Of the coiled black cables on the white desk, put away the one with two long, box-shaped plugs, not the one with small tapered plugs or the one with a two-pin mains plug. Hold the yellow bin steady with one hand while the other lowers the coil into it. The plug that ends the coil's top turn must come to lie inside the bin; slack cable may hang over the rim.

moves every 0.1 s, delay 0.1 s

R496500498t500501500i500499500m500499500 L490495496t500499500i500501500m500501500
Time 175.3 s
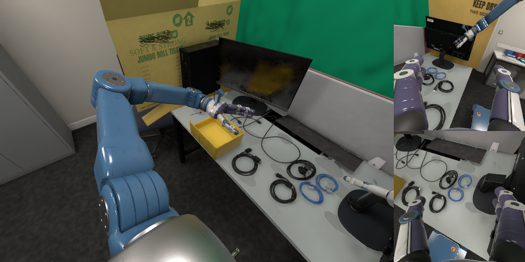C546 R630620299526573563588508454126t500425646i512574647m488574647e562519228 L540604359581507442443486419126t500575645i512426647m488426647e431564346

R494500499t500512500i500488500m500488500 L485499502501501502500t500488500i500512500m500512500
L483505505504500503500
Rt500511499i500489499m500489499 L479512510508500503500t500489500i500511500m500511500
Rt500507499i500490499m500490499 L473520516513500504500t500493499i500510499m500510499
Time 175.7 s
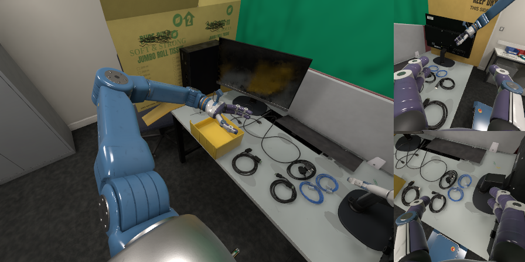C546 R630620300526573563588509454107t500437646i512562647m488562647e562519228 L536608364581512442443490418108t500563646i512438647m488438647e433562347

Rt500506500i500489500m500489500 L469524520517500503500t500494500i500511500m500511500
Rt500506500i500488500m500488500 L467527523520500502500t500494500i500511500m500511500
Rt500506500i500488500m500488500 L466528525522500502500t500494500i500512500m500512500
Rt500507500i500488500m500488500 L466528525523500502500t500493500i500512500m500512500
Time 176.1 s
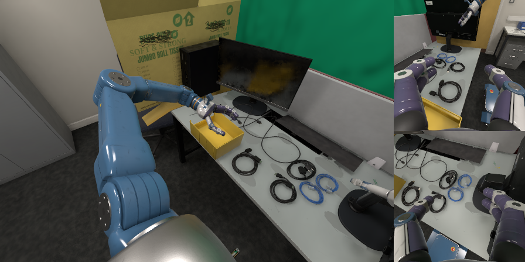C546 R630620300526573563588509454087t500444646i512548647m488548647e562519228 L526622376580530448443511419089t500556646i512450647m488450647e433564347

Rt500508500i500488500m500488500 L466528524524501501500t500492500i500512500m500512500
Rt500509500i500488500m500488500 L466528524524501501500t500492500i500512500m500512500
Rt500509500i500488500m500488500 L467527523525501501500t500491500i500512500m500512500
Rt500509500i500495500m500495500 L467528524526500500500t500491500i500510500m500510500
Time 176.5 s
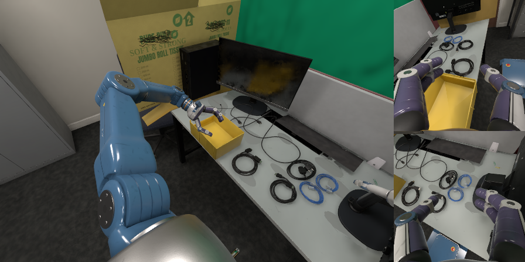C546 R630620300526573563588509454064t500454646i512535647m488535647e562519228 L515637389579546460442538428065t500547646i512464647m488464647e434566348

Rt500509500i500495500m500495500 L468527522526499499500t500491500i500505500m500505500
Rt500511500i500496500m500496500 L470524519525498499500t500489500i500504500m500504500
Rt500508500i500499500m500499500 L474519514521497499500t500488500
Rt500508499i500492499m500492499 L480512508516497499500t500496499i500505499m500505499
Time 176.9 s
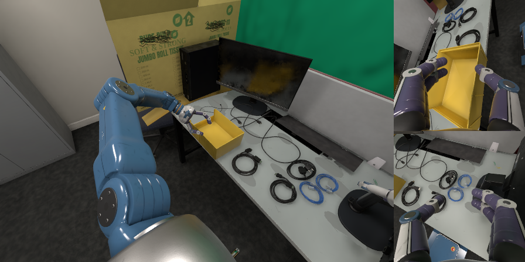C546 R630620300526573563588509454048t500465646i512530647m488530647e562519228 L504650400581555480444562445047t500535646i512470647m488470647e431571347

Rt500505500i500499500m500499500 L487504502510498500500t500487497i500512497m500512497
Rt500510498i500492499m500492499 L492497496t500495499i500503499m500503499
Rt500519495i500487497m500487497 L495493493t500498501i500497501m500497501
Rt500499500i500502500m500502500
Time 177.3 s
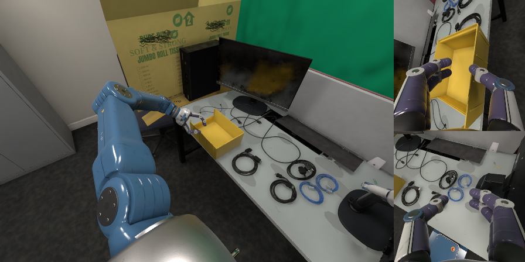C546 R630620300526573563588509454030t500476644i512523646m488523646e562519228 L501654403581556486445567450034t500527645i512476646m488476646e430573347

Rt500494502
Lt500501500
hold
R495500498
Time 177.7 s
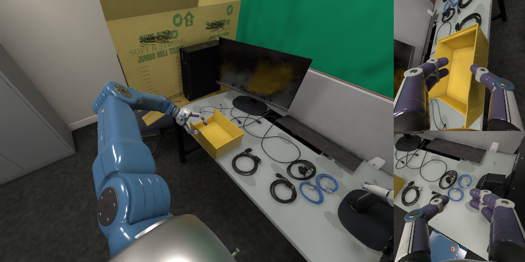C546 R630620300526573563588509454040t500470646i512528646m488528646e562519228 L502654403581556486445567450041t500530646i512472647m488472647e430572347

R494500498
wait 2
R496500498
hold
L495494493
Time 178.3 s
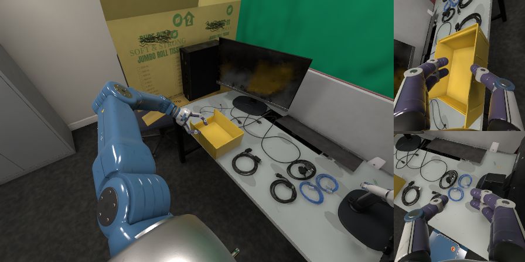C546 R630620299526573563588509454041t500470646i512528646m488528646e561519228 L502654403581556486445567450041t500530646i512472647m488472647e430572347

L495500493501499500500
L495508494t500498500i500502500m500502500
L495517495t500490497i500508498m500508498
L497524495501499501500t500497499i500503499m500503499
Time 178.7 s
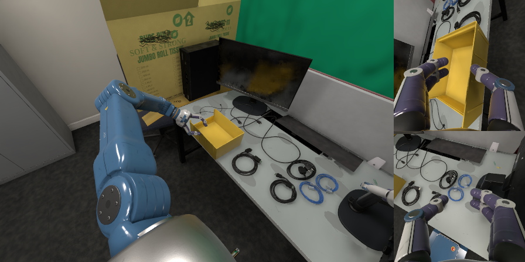C546 R630620299526573563588509454041t500470646i512528646m488528646e562519228 L501658403582556486445567450039t500529646i512472647m488472647e438571350

L498527496t500488497i500509498m500509498
L498524498t500502502i500498501m500498501
L498518498i500498501m500498501
L498510498t500506502
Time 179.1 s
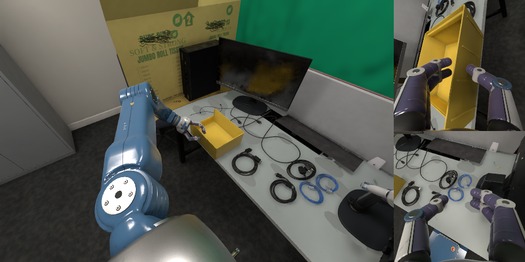C546 R629620299526573563588509454041t500470646i512528646m488528646e561519228 L501670402581557487445567451027t500522644i512478646m488478646e451577353

L497503498
hold
hold
hold
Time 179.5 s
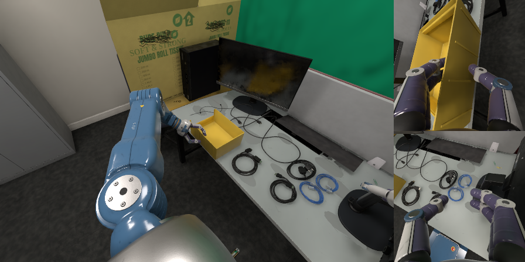C546 R630620299526573563588509454041t500470646i512528646m488528646e561519228 L501673402581557487445568451034t500526646i512475646m488475646e452579353

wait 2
L497495497
hold
L497496498
hold
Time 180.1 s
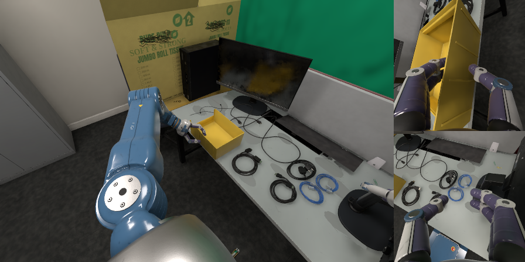C546 R630620299526573563588509454041t500470646i512528646m488528646e561519228 L501672402581557487445568450034t500526646i512475646m488475646e452578353

hold
Lt500495500i500505500m500505500
hold
Lt500495500
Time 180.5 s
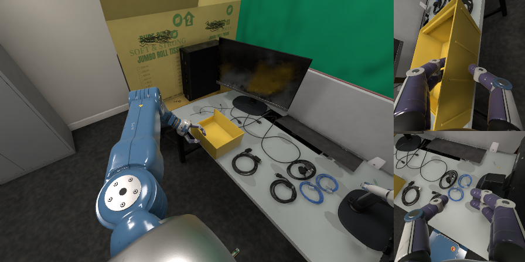C546 R630620299526573563588509454041t500470646i512528646m488528646e561519228 L501672402581557487445567450028t500523646i512478647m488478647e452579353

Lt500495500i500505500m500505500
Lt500495500i500505500m500505500
Lt500495500i500505500m500505500
Lt500495500i500505500m500505500
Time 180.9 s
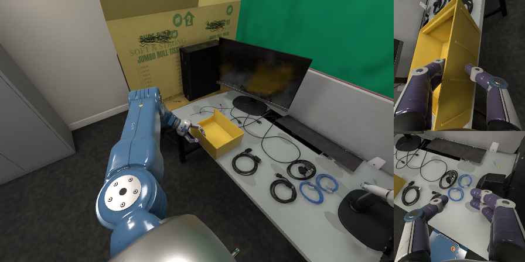C546 R630620299526573563588509454041t500470646i512528646m488528646e561519228 L501672402581557487445567450017t500518646i512482647m488483647e452579353

Lt500495500i500500499m500505500
Lt500495500i500499500m500505500
Lt500495500m500505500
Lt500495500m500505500
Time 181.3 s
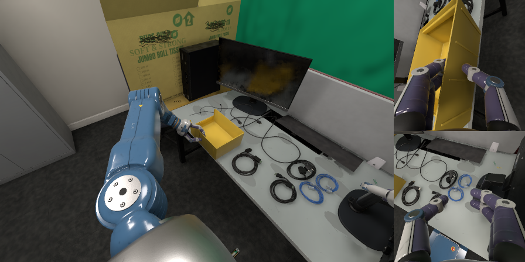C546 R630620299526573563588509454041t500470646i512528646m488528646e561519228 L501672402581557487445567450009t500512646i512482647m488489647e452579353

Lt500495500m500505500
Lt500496498i500504499m500502499
Lt500486493i500512496m500511495
Lt500476485i500520491m500519490
Lt500473482i500523489m500522488
Lt500474483m500520489
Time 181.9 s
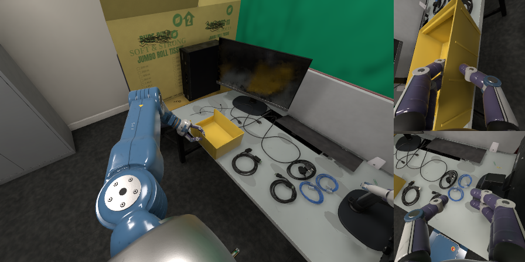C546 R629620299526573563588509454041t500470646i512528646m488528646e561519228 L501672402581557487445567450001t500507644i512485646m488493645e452579353

Li500523490m500520490
R495500501501499501500 L498493498t500476485
R494499507502496502500 L498487497
R493499515503493503500 L498477497
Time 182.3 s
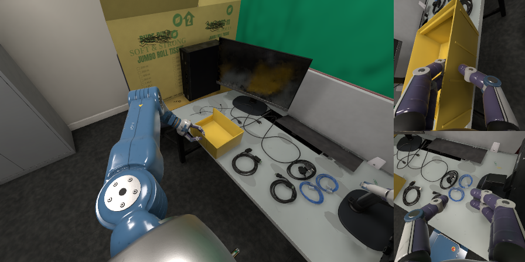C546 R629620301523573564589510456041t500470646i512528646m488528646e562519228 L501671402581557487445567450000t500506643i512485647m488493645e450577353

R490498523504490505500 L497466496
R486498529505487507500 L501461492500502498500
R481500531503483510500 L512465482500505498500
R479504527499481512500 L524474472500508499500
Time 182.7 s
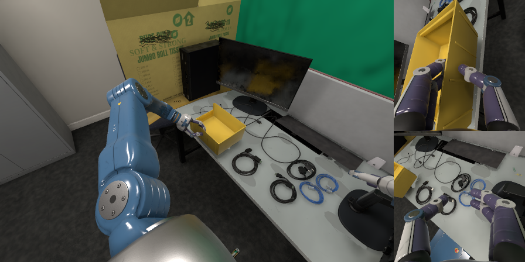C546 R624619314503571570594522474041t500470646i512528646m488528646e568526231 L504660400581557484443567452000t500506643i512485647m488494645e438571350

R480509518495481513500 L532484464500511499500
R481512507490483512500 L535491459501512499500t500476486i500524488
R483515496485486510500 L534494456501512499500
R483516487482490509500 L531494455500512499500
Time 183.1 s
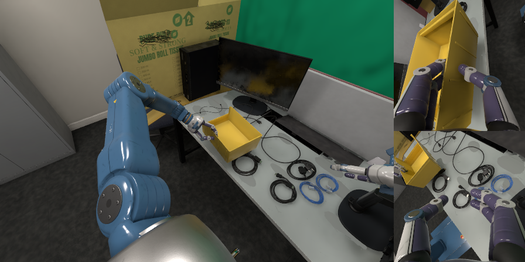C546 R616625318474579556593536493041t500470646i512528646m488528646e574538235 L520658384577557471436567462000t500506643i512485647m488494645e442565350

R481516481480495509500 L527495454500512499500
R476516477481497510500 L525496452500513499500
R470515475487498515500 L522496450500513499500
R466514474490498518500 L520496449500512499500
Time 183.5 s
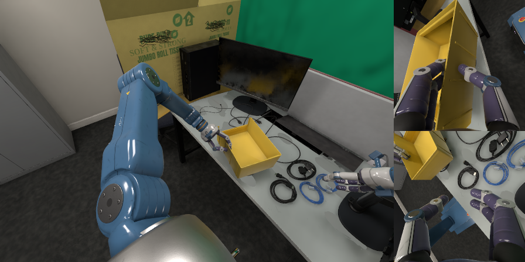C546 R609632310459585534587548487041t500470646i512529646m488528646e576544237 L534658365570557457430566474000t500506644i512485647m488494646e454559352

R467514474487495514500 L518496449500511499500
R469512476485492508500 L515497447500512499500
R473507484488493502500 L512498447500512499500
R478503490491495499500 L510498446500512499500
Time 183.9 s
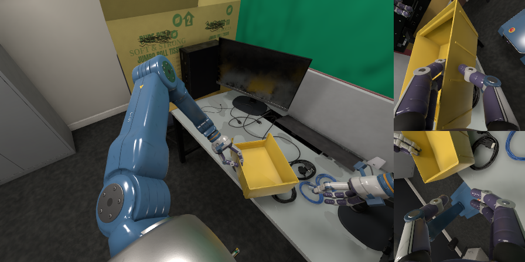C546 R598636303447584515582555485041t500470646i512528646m488528646e575547240 L542658343561558446426566487000t500506644i512485647m488494646e466554351

R486501493 L508498445500511499500
L507498446500510499500
R495499496 L506499449500510499500
L504499457500508498500
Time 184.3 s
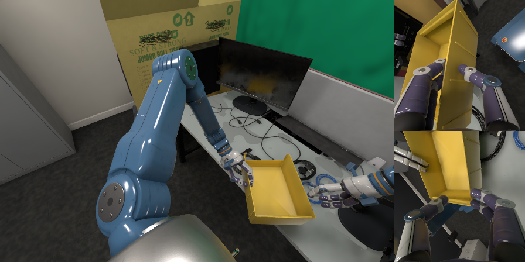C546 R596637302448585511583553484041t500470646i512528646m488528646e573547241 L547658320551558437425566499000t500506644i512485647m488494646e482548347

L501498471499505498500
L499498483499503498500
Lt500477487m500520489
hold
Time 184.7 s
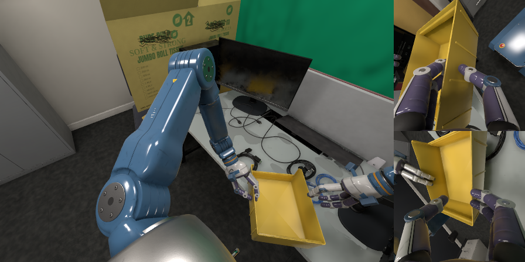C546 R596637302448585511583553484041t500470646i512528646m488528646e573547241 L548658311548558434425566503000t500506644i512485647m488494646e490547344

hold
hold
L497498500500500498500
L496498500
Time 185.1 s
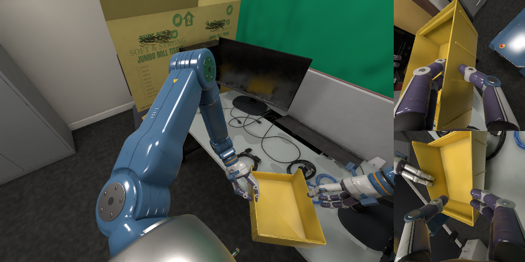C546 R596637302448585510583553484041t500470646i512528646m488528646e573547241 L548658311548557434426567503000t500506644i512485647m488494646e489547345

hold
hold
R497504500500498499500t500504499i500497500m500497500
R498511502501496498500t500505499i500498500m500498500 Li500524487
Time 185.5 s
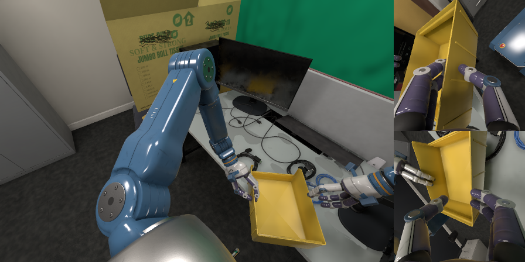C546 R596637302448585510584553485040t500471646i512528646m488528646e573548242 L548658311548557434426567504000t500506644i512485647m488494646e489547345

R497520501501497498500t500514496i500491498m500491498
R496527498500498499500t500504499i500497499m500497499
R494531496t500511497i500490498m500490498
R494531495t500494502i500502501m500502501
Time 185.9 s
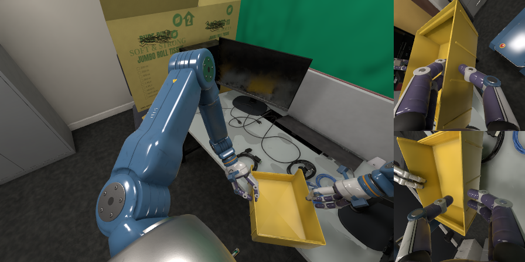C546 R597648303449586508585551488025t500480643i512522645m488522645e575556243 L548658311548557434426567504000t500506644i512485646m488494646e489547345

R494525495
R493518494i500505502m500505502
R493508494
R492503494
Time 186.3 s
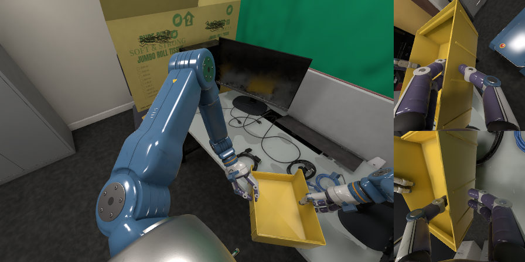C546 R597657303450586509585551488033t500475645i512525647m488525647e577562243 L548658311548557434426567504000t500506644i512485646m488494646e489547345

R492500494499500501500
Rt500504500i500495500m500495500
hold
Rt500504500i500494500m500494500
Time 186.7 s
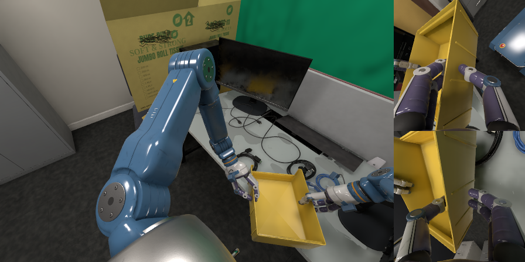C546 R597656304450586509585551488028t500477645i512522647m488522647e577562243 L548658311548557434426567504000t500506644i512485646m488494646e489547345

Rt500504500i500494500m500494500
Rt500504500i500495500m500495500
Rt500504500i500494500m500494500
Rt500504500i500494500m500494500
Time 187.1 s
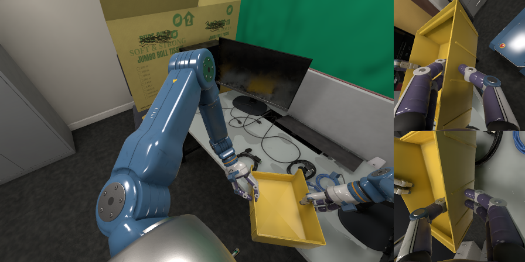C546 R597656304450586509585551488017t500481645i512516647m488516647e577562244 L548658311548557434426567504000t500506644i512485646m488494646e489547345

Rt500504501i500494500m500494500 Lt500478488
Rt500504501i500494500m500494500
Rt500505500i500499499m500499499
Rt500506499i500500499m500500499
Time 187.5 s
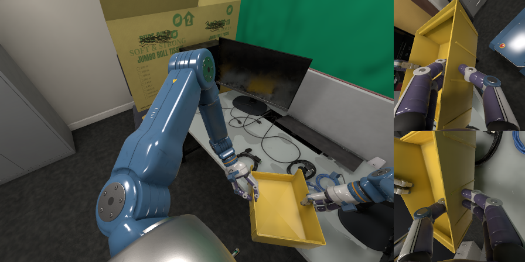C546 R597656304450586509585551488007t500487646i512512647m488512647e577562243 L548658311548557434426567504000t500507644i512486646m488494646e489547345

Rt500506499
Rt500505498i500495498m500495498
Rt500514493i500485494m500485494
Rt500523486i500477489m500477489
Rt500525484i500476488m500476488 Li500525486
Rm500476488
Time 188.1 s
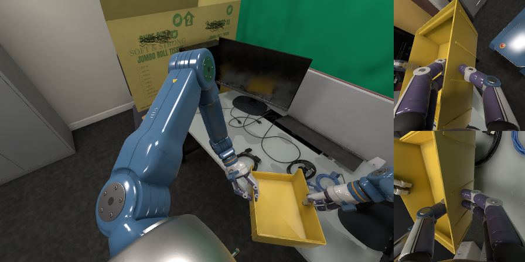C546 R598656304451587509586549488002t500491644i512510646m488511646e576562244 L548658312548557434426567503000t500506644i512485646m488494646e489547345

hold
hold
hold
hold
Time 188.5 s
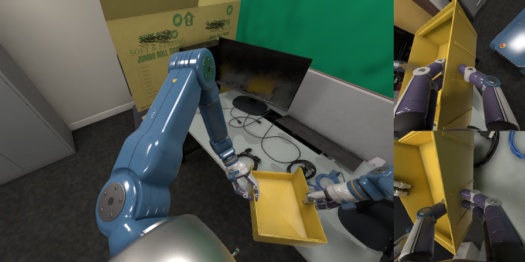C546 R598656305453588510587548489001t500491644i512509646m488510646e576561244 L548658312549557434426567503000t500506644i512485646m488494646e489547345

L496500499500500500500t500483490i500520490m500515492
Lt500490497i500513495m500509496
Lt500517507i500489504m500486504
Lt500550508i500458505m500450506
Lt500564502i500451502m500440502
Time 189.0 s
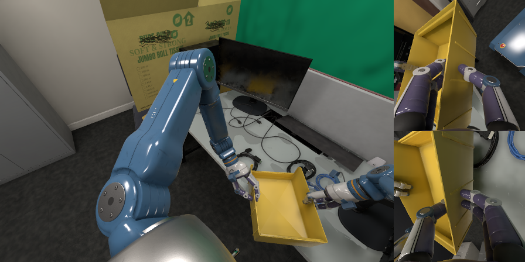C546 R598656305453588510587548489001t500491644i512509646m488510646e576561244 L548658311548557434426567503009t500511647i512481649m488488648e489547345

Lt500549497i500461499m500453499
Lt500528494i500474494m500474495
Lt500514495i500485495m500485495
Lt500507498m500491497
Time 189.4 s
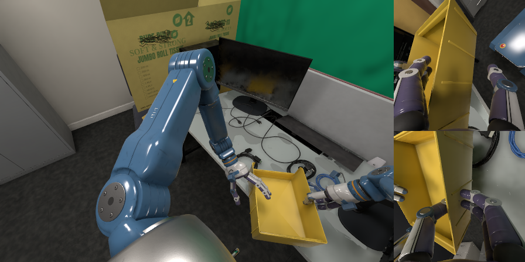C546 R598656305452587510586549488000t500492644i512509646m488509646e576562244 L548658311549557434426567503119t500570648i512433649m488433649e489547345

Lt500505498
L497498500t500496499i500505499m500504499
L497494500t500488500i500512500m500511500
L497487500i500512500m500511500
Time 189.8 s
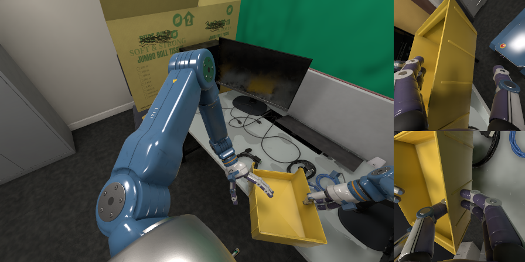C546 R598656304452587510586549488000t500492644i512509646m488509646e576562244 L548658311549557434426567503125t500572646i512430647m488430647e488547345

L497475500t500489500i500512500m500510500
L496465502t500493500i500511500m500510500
L496462510499499501500t500494500i500512500m500510500
L495468520498497501500t500495500i500512500m500510500
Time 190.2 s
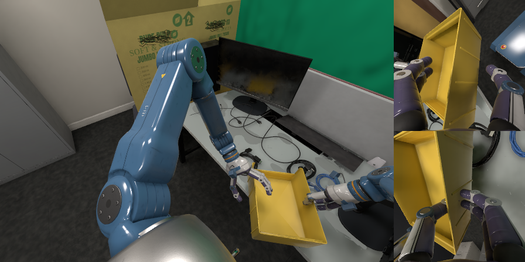C546 R598656304452587509586549488000t500492644i512509646m488509646e576562244 L548646312549557434426567503097t500559646i512445647m488443647e477539345

L495485535499497503500t500494499i500512496m500510499
Rt500523486 L495502545500498506500t500493499i500512491m500511496
L495512549503500509500t500492499i500513485m500511492
L496517546507502512500t500491498i500511487m500513485
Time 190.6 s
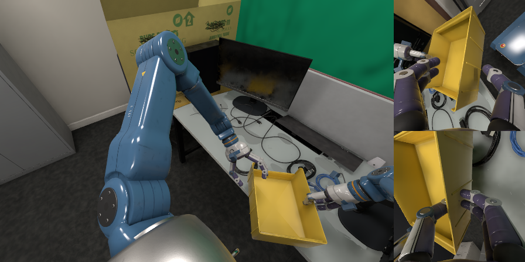C546 R598656304452587510586549488000t500492644i512509646m488509646e577562244 L548643328548559435422563500076t500552645i512461641m488456645e473541346

L496521544509504515500t500491495i500504493m500512487
L496524542510505516500t500491492i500503497m500504493
L496528539511506517500t500490489m500500499
L496531537511506517500t500488491i500501499m500501500
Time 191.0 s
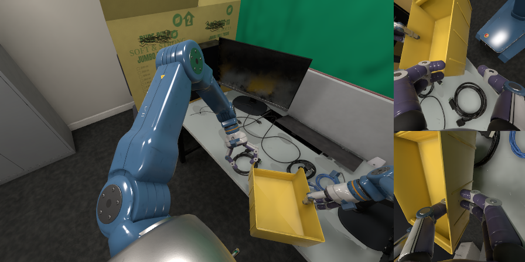C546 R598656305452587510587549488000t500491644i512508645m488508645e576562244 L546653347530575441411545512055t500540639i512469631m488467632e488546345

L497534535511505517500t500488498i500506498m500507497
L497535532511505517500t500501500i500501500m500504498
L497534525510504514500t500501496
L497531517508503510500t500502495i500498501
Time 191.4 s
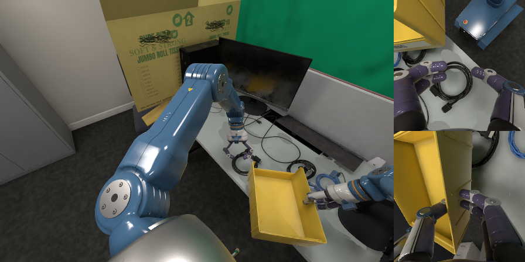C546 R598656305452587510587549488000t500491644i512508645m488508645e576562244 L545667363505587452405519524042t500531634i512472630m488471630e503561342

L497524507t500499498i500501500m500502500
L497516500t500494499i500506498m500506498
L497507497501500500500t500500501i500501500m500501500
Lt500494497i500503499m500503499
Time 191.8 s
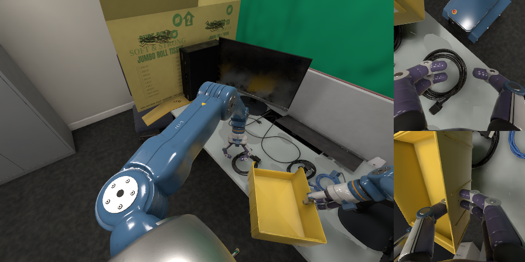C546 R598656305452587510586549488000t500491644i512508645m488508645e576562244 L545677367499590456404512527038t500529630i512474630m488474630e507569341

Lt500502499i500496501m500496501
hold
hold
hold
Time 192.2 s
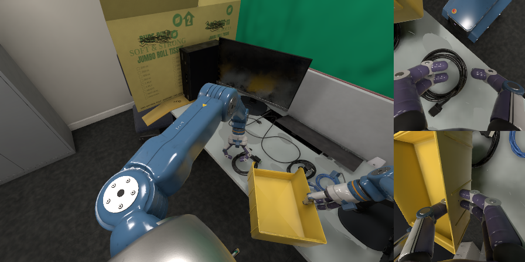C546 R598656305452587510586549488000t500491644i512508645m488508645e576562244 L545677367499590456405512527041t500530629i512472630m488472630e507569341

hold
L497498498
hold
L497498498
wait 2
L495502499
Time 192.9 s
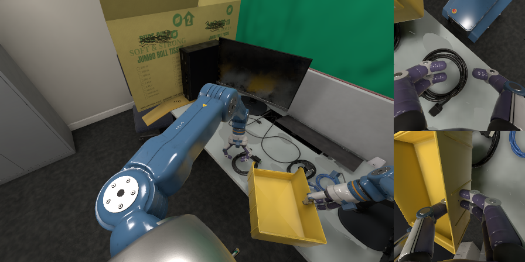C546 R598656304452587510586549488000t500491644i512508645m488508645e576562244 L546677367499590456405512527043t500531629i512471630m488471630e507569341

L494507499
L494512499
L494515498
L493515497
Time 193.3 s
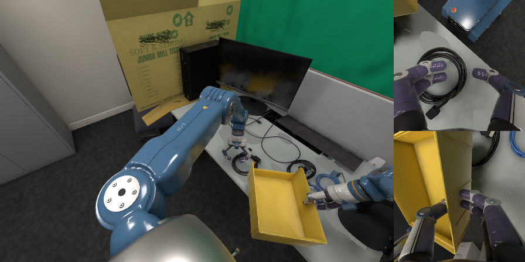C546 R598656305452587510586549488000t500491644i512508645m488508645e576562244 L545682367499590456404512527043t500531629i512471630m488471630e508574341

L494513497
L494513496500499500500
L495512495
L495510495
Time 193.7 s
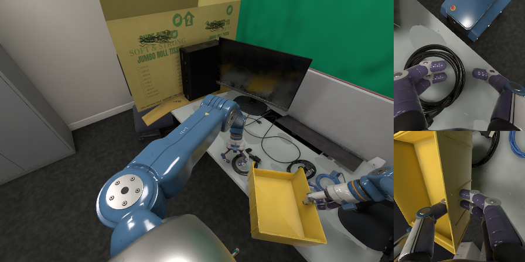C546 R598656305452587510586549488000t500491644i512508645m488508645e576562244 L544689367499589455404512527043t500531629i512471630m488471630e508581341

L494507495500500501500
L494503495
hold
hold
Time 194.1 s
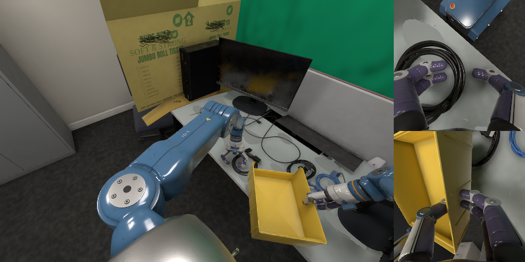C546 R598656305452587510586549488000t500491644i512508645m488508645e577562244 L545691368498590456404511527042t500530629i512471630m488471630e509584340

Lt500500501
Lt500493501i500505500m500505500
hold
Lt500495501m500505500
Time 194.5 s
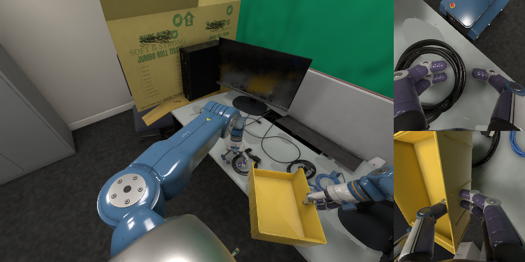C546 R598656305452587510586549488000t500491644i512508645m488508645e577562244 L545691368498590456404511527038t500528629i512473630m488473630e509584340

Li500505500m500505500
Lt500499500i500505500m500505500
Lm500505500
Lt500498500i500505500m500504500
